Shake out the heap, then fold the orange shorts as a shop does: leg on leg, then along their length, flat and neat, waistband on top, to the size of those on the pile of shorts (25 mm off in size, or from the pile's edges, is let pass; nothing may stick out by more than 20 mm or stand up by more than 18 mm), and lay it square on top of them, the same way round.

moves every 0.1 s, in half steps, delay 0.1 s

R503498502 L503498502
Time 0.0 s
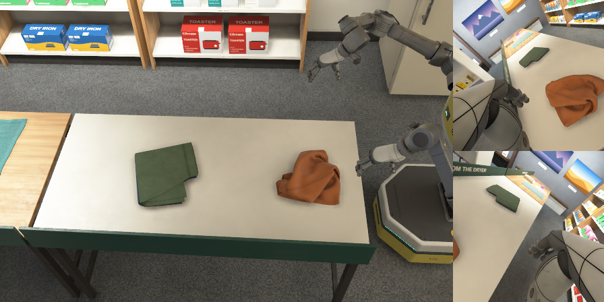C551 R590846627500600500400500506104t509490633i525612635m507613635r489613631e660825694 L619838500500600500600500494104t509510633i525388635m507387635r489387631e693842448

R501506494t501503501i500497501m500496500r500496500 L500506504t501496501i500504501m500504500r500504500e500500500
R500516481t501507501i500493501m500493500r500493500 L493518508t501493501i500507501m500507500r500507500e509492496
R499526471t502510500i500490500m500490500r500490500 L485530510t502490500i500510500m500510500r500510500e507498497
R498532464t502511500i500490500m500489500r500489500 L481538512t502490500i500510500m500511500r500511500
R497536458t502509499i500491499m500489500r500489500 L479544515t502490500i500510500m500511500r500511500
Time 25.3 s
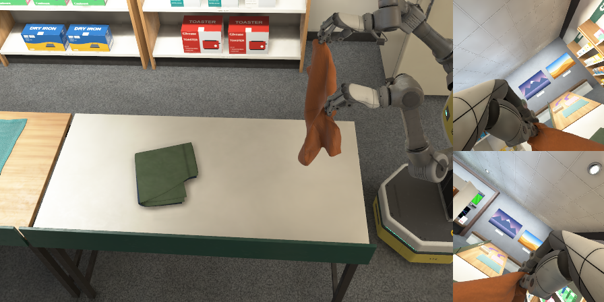C551 R574762589433574504426432505000t517541634i527555636m506554636r489551631e671784648 L569760504433574504574568496000t517458634i526445636m506447636r489448632e658817487

R507504504t506544475 L509502501t507455474
R481480507t506544475 L484480504t507455474
R470466507t506544475 L470468507t507455474
R469466505t506544475 L468464506t507455474
R469464505t506544475 L469464505t506455474
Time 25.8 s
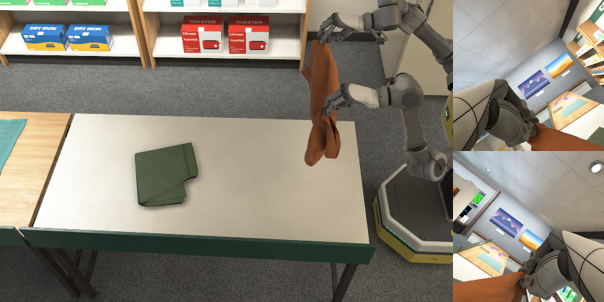C551 R571760589434575504425434505000t517541634i527555636m506554636r489551631e672784644 L566758504434575504574567496000t517458634i526445636m506447636r489448632e657814491

R470462503t506544475 L471464506t506455474
R469462505t506544475 L471464506t506455474
R491476504500500504500t506544475 L488482504t506455474
R518508501501500503500t506544475e487502541 L515506502t506455474
R535530505t506544475e475504590 L534524502t506455474e486552468
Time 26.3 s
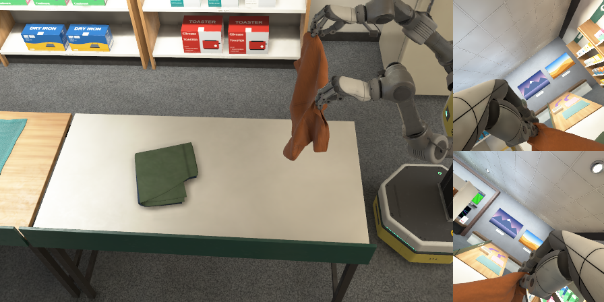C551 R566753589433574504426433505000t517541634i527555636m506554636r489551631e676782629 L560752504433574504574567496000t517458634i526445636m506447636r489448632e658805499

R539540505t506544475e484504579 L538530502t506455474e482558475
R541536502t506544475 L540532499t506455474e483558482
R543532498t506544475 L542532497t506455474e485554486
R543530498t506544475 L543532498t506455474e488550486
R534524502t506544475 L536526498t506455474
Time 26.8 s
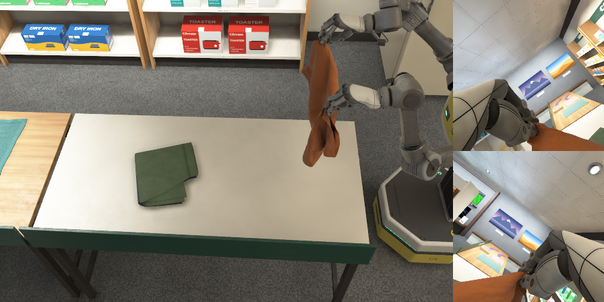C551 R576764588433574504426432504000t517541634i527555636m506554636r489551631e673782651 L570762504433574504574568496000t517458634i526445636m506447636r489448632e654822491

R518512504t506544475 Lt506455474
Rt506544475 L508502502t506455474
Rt506544475 Lt506455474
Rt506544475 Lt506455474
Rt506544475 Lt506455474
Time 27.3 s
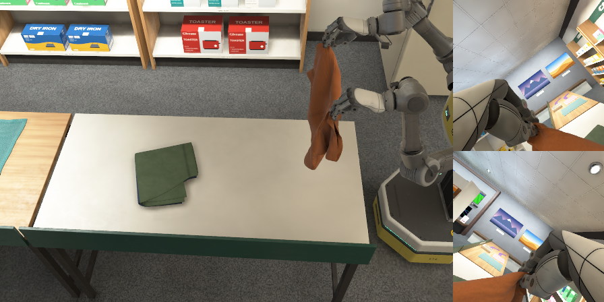C551 R578766589433574504426433505000t517541634i527555636m506554636r489551631e673782654 L572764504433574504574567496000t517458634i526445636m506446636r489448632e654824490

Rt506544475 Lt506455474
Rt506544475 Lt506455474
Rt506544475 Lt506455474
Rt506544475 Lt506455474
Rt506544475 Lt506455474
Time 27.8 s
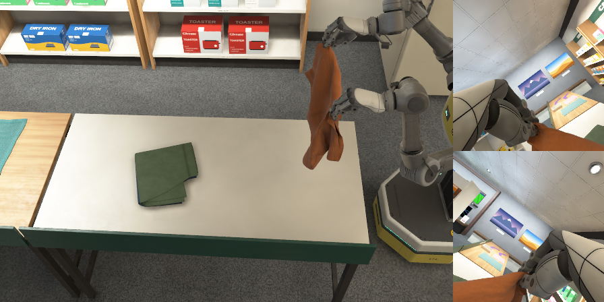C551 R578766589433574504426433505000t517541634i527555636m506554636r489551631e673782653 L572764504433574504574567496000t517458634i526445636m506446636r489448632e654824490

Rt506544475 Lt506455474
Rt506544475 Lt506455474
Rt506544475 Lt506455474
Rt506544475 Lt506455474
Rt506544475 Lt506455474
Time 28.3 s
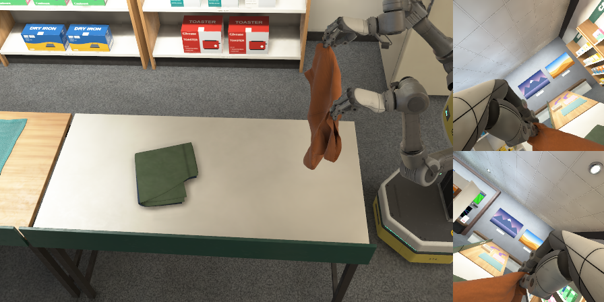C551 R578766589433574504426433505000t517541634i527555636m506554636r489551631e673782653 L572764504433574504574567496000t517458634i526445636m506446636r489448632e654824490

Rt506544475 Lt506455474
Rt506544475 Lt506455474 B502502500
Rt506544475 Lt506455474 B510507500
Rt506544475 Lt506455474 B520513500
Rt506544475 Lt506455474 B530520500
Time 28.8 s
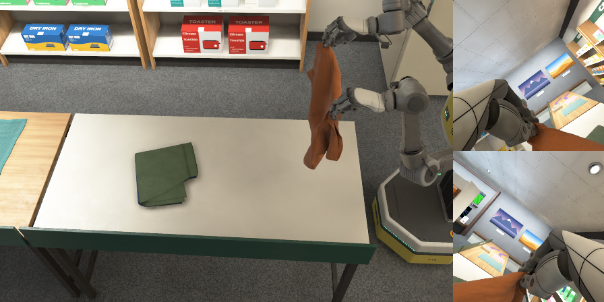C551 R577765588433574504426433505000t517541634i527555636m506554636r489551631e671782652 L571762503433574504574567496000t517458634i526445636m506446636r489448632e652824489

Rt506544475 Lt506455474 B539526500
Rt506544475 Lt506455474 B545531500
Rt506544475 Lt506455474 B548533500
Rt506544475 Lt506455474 B548533500
Rt506544475 Lt506455474 B547532500
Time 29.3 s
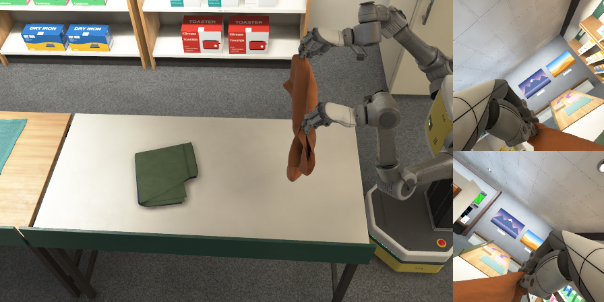C551 R552766573433574504426433504000t517541634i527555636m506554636r489551631e650783640 L547764488433574504574567496000t517458634i526445636m506446636r489448632e631824477

Rt506544475 Lt506455474 B542529500
Rt506544475 Lt506455474 B535524500
Rt506544475 Lt506455474 B526517500
Rt506544475 Lt506455474 B515510500
Rt506544475 Lt506455474
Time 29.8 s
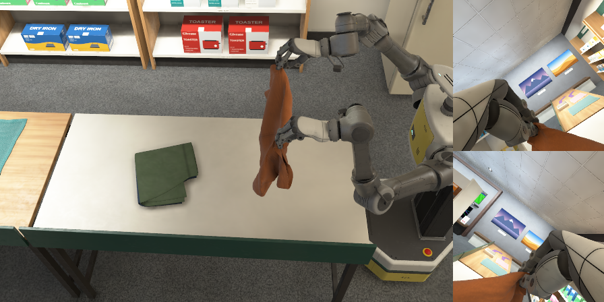C551 R532766562433575504426433504000t517541634i527555636m506554636r489551631e628782627 L527764477433574504574567496000t517458634i526445636m506446636r489448632e609824463

Rt506544475 Lt506455474
Rt506544475 Lt506455474
Rt506544475 Lt506455474
Rt506544475 Lt506455474
Rt506544475 Lt506455474
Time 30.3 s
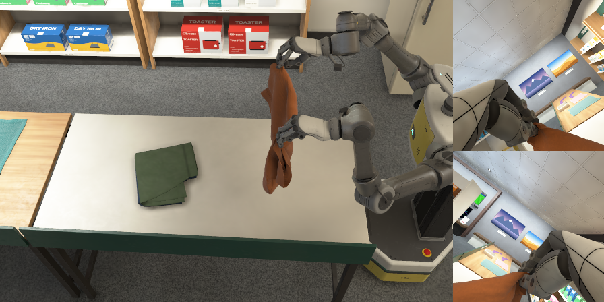C551 R533766562433574504426433505000t517541634i527555636m506554636r489551631e628782627 L528764477433574504574567496000t517458634i526445636m506446636r489448632e609824463

Rt506544475 Lt506455474
Rt506544475 Lt506455474
Rt506544475 Lt506455474
Rt506544475 Lt506455474
Rt506544475 Lt506455474
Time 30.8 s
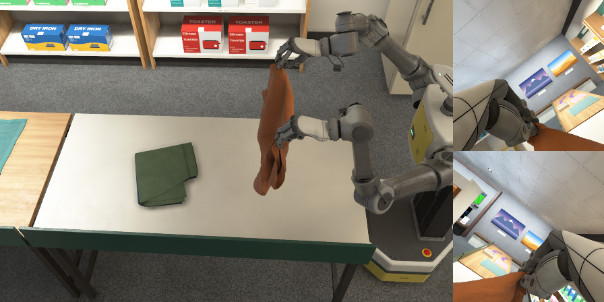C551 R533766562433574504426433505000t517541634i527555636m506554636r489551631e628782627 L528763477433574504574567496000t517458634i526445636m506446636r489448632e609824463

Rt506544475 Lt506455474
Rt506544475 Lt506455474
Rt506544475 Lt506455474
Rt506544475 Lt506455474
Rt506544475 Lt506455474
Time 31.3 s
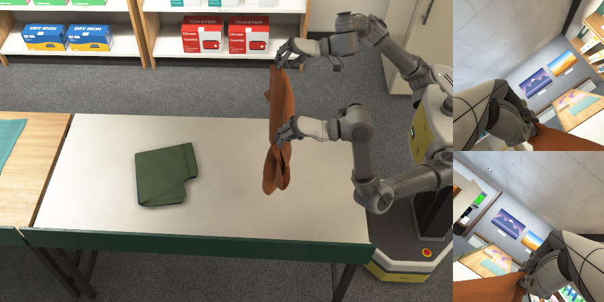C551 R533766562433574504426433505000t517541634i527555636m506554636r489551631e628782627 L528763477433574504574567496000t517458634i526445636m506446636r489448632e609824463

Rt506544475 Lt506455474
Rt506544475 Lt506455474
Rt506544475 Lt506455474
Rt506544475 Lt506455474
Rt506544475 Lt506455474
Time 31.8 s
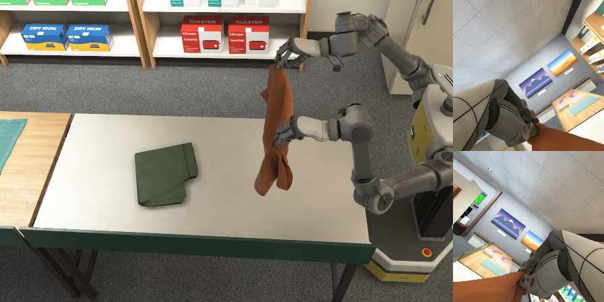C551 R533766562433574504426433505000t517541634i527555636m506554636r489551631e628782627 L528764477433574504574567496000t517458634i526445636m506446636r489448632e609824463

Rt506544475 Lt506455474
Rt506544475 Lt506455474
Rt506544475 Lt506455474
Rt506544475 Lt506455474
Rt506544475 Lt506455474
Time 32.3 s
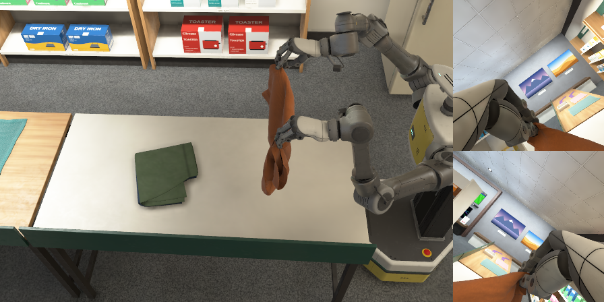C551 R533766562433574504426433505000t517541634i527555636m506554636r489551631e628782627 L528764477433574504574567496000t517458634i526445636m506446636r489448632e609824463

Rt506544475 Lt506455474
Rt506544475 Lt506455474
Rt506544475 Lt506455474
Rt506544475 Lt506455474
Rt506544475 Lt506455474
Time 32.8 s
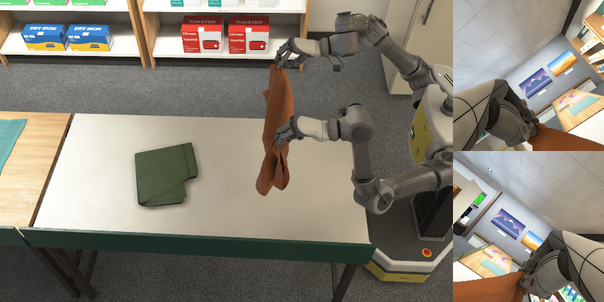C551 R533766562433574504426433505000t517541634i527555636m506554636r489551631e628782627 L528764477433574504574567496000t517458634i526445636m506446636r489448632e609824463

Rt506544475 Lt506455474
Rt506544475 Lt506455474
Rt506544475 Lt506455474
Rt506544475 Lt506455474
Rt506544475 Lt506455474
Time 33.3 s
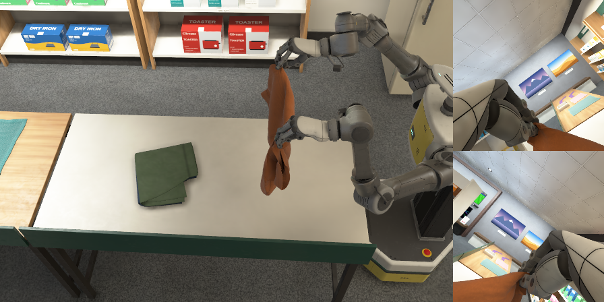C551 R533766562433574504426433505000t517541634i527555636m506554636r489551631e628782627 L528764477433574504574567496000t517458634i526445636m506446636r489448632e609824463

Rt506544475 Lt506455474
Rt506544475 Lt506455474
Rt506544475 Lt506455474
Rt506544475 Lt506455474
Rt506544475 Lt506455474
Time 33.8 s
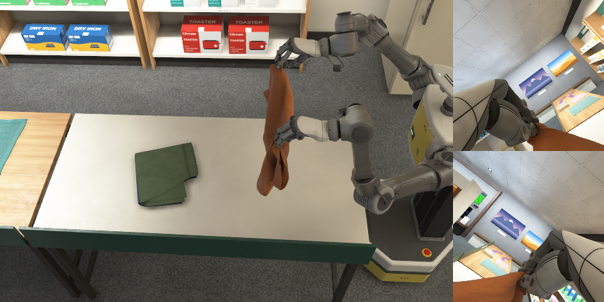C551 R533766562433574504426433505000t517541634i527555636m506554636r489551631e628782627 L528764477433574504574567496000t517458634i526445636m506446636r489448632e609824463

Rt506544475 Lt506455474
Rt506544475 Lt506455474
Rt506544475 Lt506455474
Rt506544475 Lt506455474
Rt506544475 Lt506455474
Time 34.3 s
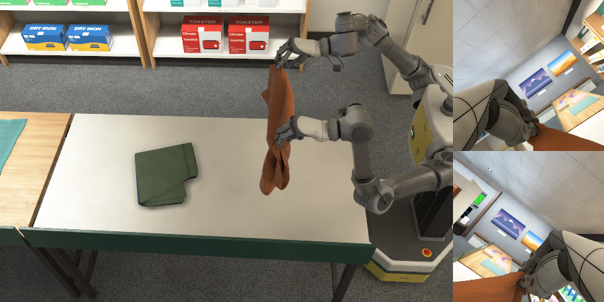C551 R533766562433574504426433505000t517541634i527555636m506554636r489551631e628782627 L528764477433574504574567496000t517458634i526445636m506446636r489448632e609824463

Rt506544475 Lt506455474
Rt506544475 Lt506455474
Rt506544475 Lt506455474
Rt506544475 Lt506455474
Rt506544475 Lt506455474
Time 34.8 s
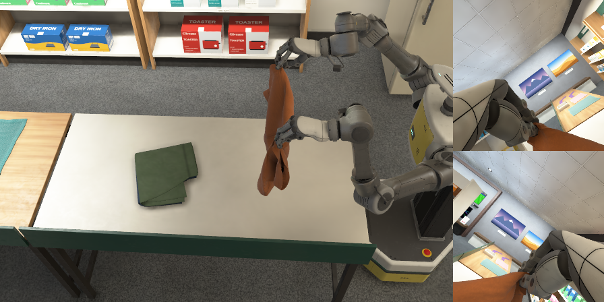C551 R533766562433574504426433505000t517541634i527555636m506554636r489551631e628782627 L528764477433574504574567496000t517458634i526445636m506446636r489448632e609824463

Rt506544475 Lt506455474
Rt506544475 Lt506455474
Rt506544475 Lt506455474
Rt506544475 Lt506455474
Rt506544475 Lt506455474
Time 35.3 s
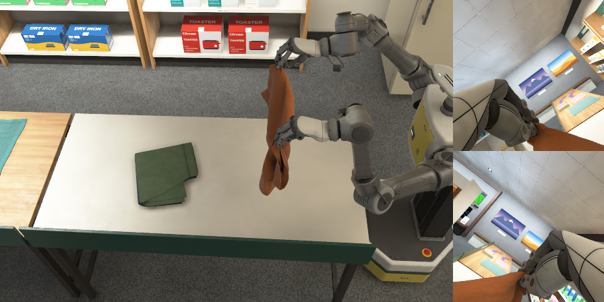C551 R533766562433574504426433505000t517541634i527555636m506554636r489551631e628782627 L528764477433574504574567496000t517458634i526445636m506446636r489448632e609824463

Rt506544475 Lt506455474
Rt506544475 Lt506455474
Rt506544475 Lt506455474
Rt506544475 Lt506455474
Rt506544475 Lt506455474
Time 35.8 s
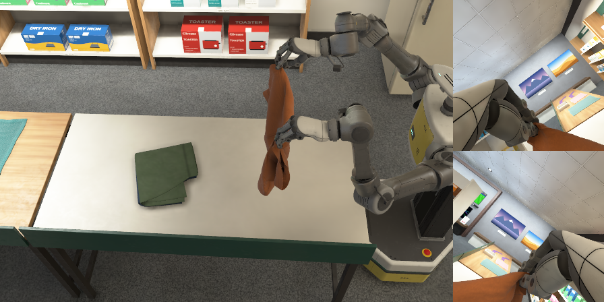C551 R533766562433574504426433505000t517541634i527555636m506554636r489551631e628782627 L528764477433574504574567496000t517458634i526445636m506446636r489448632e609824463

Rt506544475 Lt506455474
Rt506544475 Lt506455474
Rt506544475 Lt506455474
Rt506544475 Lt506455474
Rt506544475 Lt506455474
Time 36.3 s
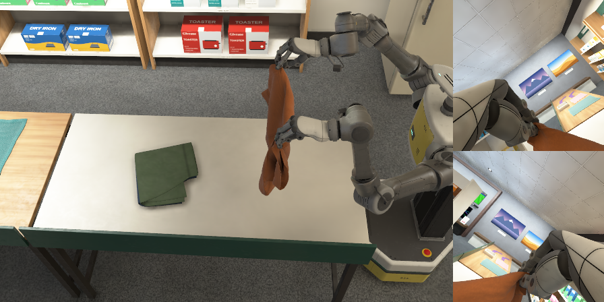C551 R533766562433574504426433505000t517541634i527555636m506554636r489551631e628782627 L528764477433574504574567496000t517458634i526445636m506446636r489448632e609824463

Rt506544475 Lt506455474
R502500504t506544475 L502500504t506455474
R495512504t506544475 L495510504t506455474
R487524506t506544475 L487522506501500498500t506455474
R481532507499500497500t506544475 L481532507499500497500t506455474
R481534507t506544475 L481534507499500497500t506455474
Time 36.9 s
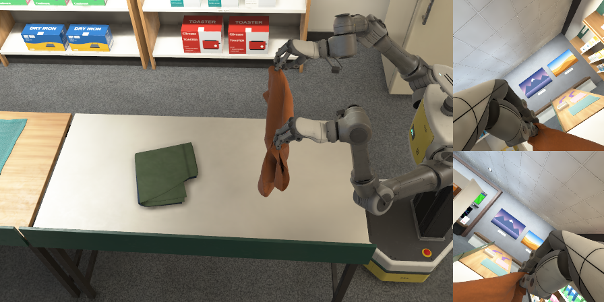C551 R531769562433574504426433505000t517541634i527555636m506554636r489551631e626784628 L526767477434575504575566496000t517458634i526445636m506446636r489448632e608827463

R482536506499500497500t506544475 L482536506499500497500t506455474
R484536507t506544475 L484536507t506455474
R485540505499500497500t506544475 L484540507499500497500t506455474
R484542507t506544475 L484542507t506455474
R486544508499500497500t506544475 L485544505499500497500t506455474
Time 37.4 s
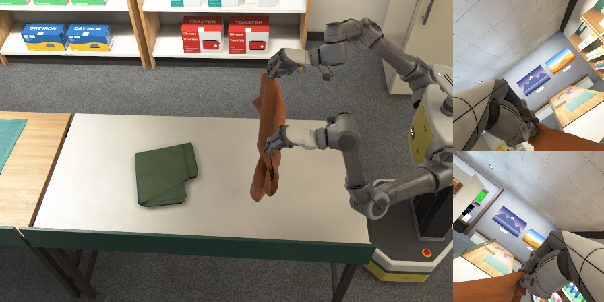C551 R526779563435576504424435505000t517541634i527555636m506554636r489551631e623788629 L521777478435576504576565496000t517458634i526445636m506446636r489448632e607834463

R488546509499500497500t506544475 L487546506500500496500t506455474
R489548507500500496500t506544475 L489546507t506455474
R490548505t506544475 L490548508500500496500t506455474
R492550505499500497500t506544475 L491550506t506455474
R494552506498500496500t506544475 L494552506499500497500t506455474
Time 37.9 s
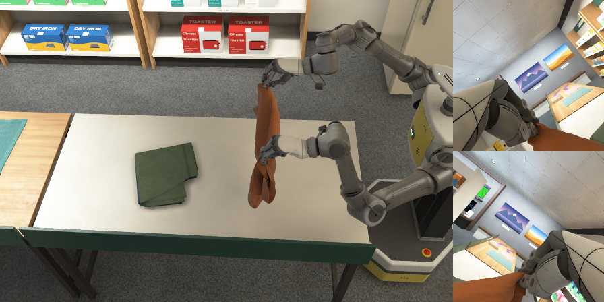C551 R521793564438578504422437505000t517541634i527555636m506554636r489551631e619794633 L516791480438578504578562496000t517458634i526445636m506446636r489448632e606845461

R496554507499500495500t506544475 L496554507499500495500t506455474
R497554505t506544475 L497554505t506455474
R499554506500500496500t506544475 L499554506500500496500t506455474
R499556506499500495500t506544475 L500556504500502496500t506455474
R501556505t506544475 L501558505499502495500t506455474
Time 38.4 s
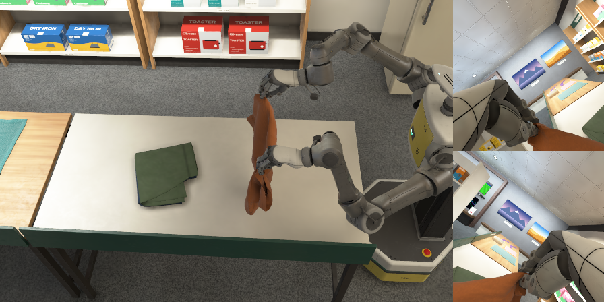C551 R520808565441580504420441505000t517541634i527555636m506554636r489551631e616799636 L514806480441580504580559496000t517458634i526445636m506446636r489448632e607856459

R501558505499500497500t506544475 L501558505t506455474
R506558506500500496500t506544475 L506558506499500497500t506455474
R511560505t506544475e484534511 L511560505500500496500t506455474
R518560504499500497500t506544475 L520560503t506455474
R526562504t506544475 L528560503t506455474
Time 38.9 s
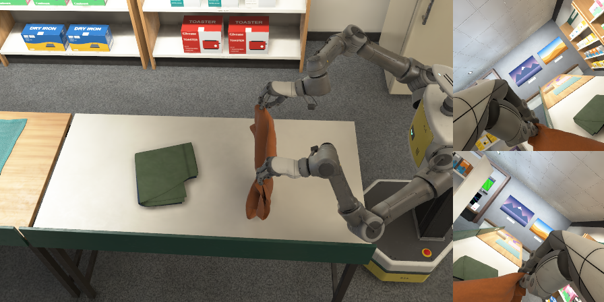C551 R520823566443582504418443505000t517541634i527555636m506554636r489551631e614804639 L515821481443582504582557495000t517458634i526445636m506446636r489448632e609866457

R534560502499500497500t506544475 L536560503499500497500t506455474
R539560501t506544475 L538560502t506455474
R543558503499500497500t506544475 L541560502499500497500t506455474
R496488500500500500500t506544475 L502498501500500500500t506455474
Rt506544475 Lt506455474
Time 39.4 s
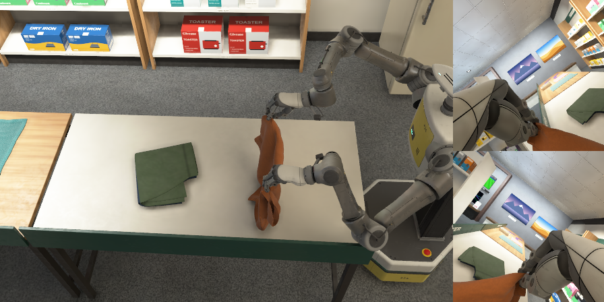C551 R529840566444583503417444505000t517541634i527555636m506554636r489551631e613809644 L520832482444583503583556495000t517458634i526445636m506446636r489448632e614876454

Rt506544475 Lt506455474
Rt506544475 Lt506455474
Rt506544475 Lt506455474
Rt506544475 Lt506455474
Rt506544475 Lt506455474
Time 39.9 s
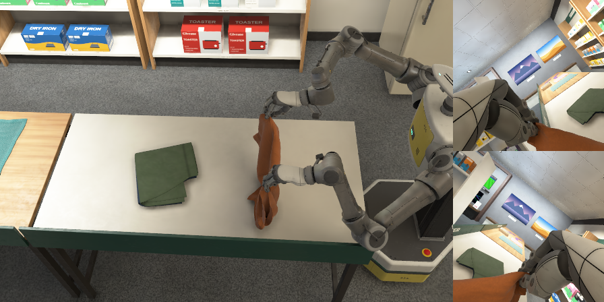C551 R525835566444583504417444505000t517541634i527555636m506554636r489551631e613808643 L520832482444583503582556495000t517458634i526445636m506446636r489448632e614876454

Rt506544475 Lt506455474
Rt506544475 Lt506455474
Rt506544475 Lt506455474
Rt506544475 Lt506455474
Rt506544475 Lt506455474
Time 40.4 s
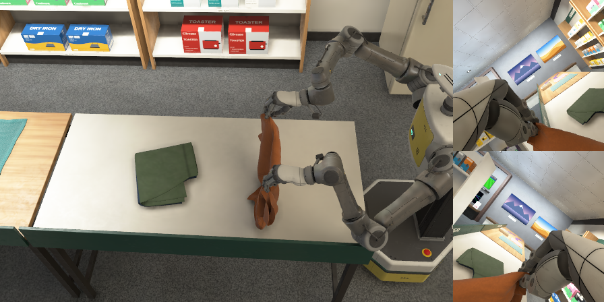C551 R525835566444583504417444505000t517541634i527555636m506554636r489551631e613808643 L520832482444583503582556495000t517458634i526445636m506446636r489448632e614876454

Rt506544475 Lt506455474e504496493
Rt506544475 Lt506455474e520476463
R503498499t506544475 Lt506455474e537452436
Rt506544475 Lt506455474
Rt506544475 L500500500t506455474
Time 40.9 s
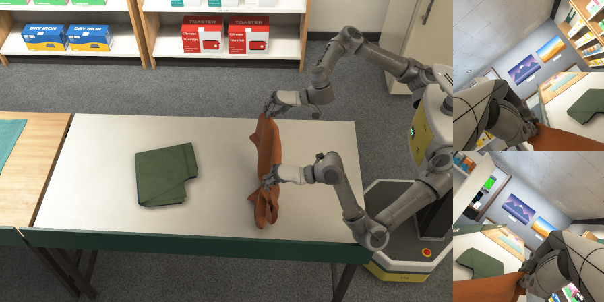C551 R525835567444583504418444505000t517541634i527555636m506554636r489551631e613808643 L521832482444582503582557494000t517458634i526445636m506446636r489448632e615875453

Rt506544475 Lt506455474
Rt506544475 Lt506455474
Rt506544475 Lt506455474
Rt506544475 Lt506455474
Rt506544475 Lt506455474
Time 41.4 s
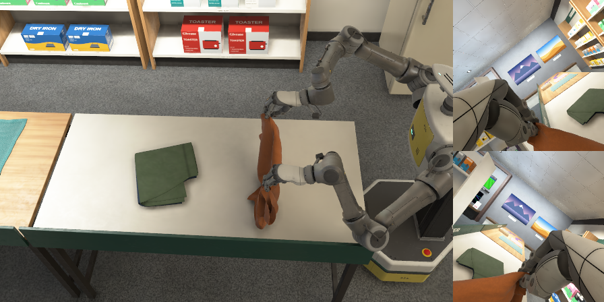C551 R525835566444583504417444505000t517541634i527555636m506554636r489551631e613808643 L520832482444583503582556495000t517458634i526445636m506446636r489448632e614875453

Rt506544475 Lt506455474
Rt506544475 Lt506455474
Rt506544475 Lt506455474
Rt506544475 Lt506455474
Rt506544475 Lt506455474
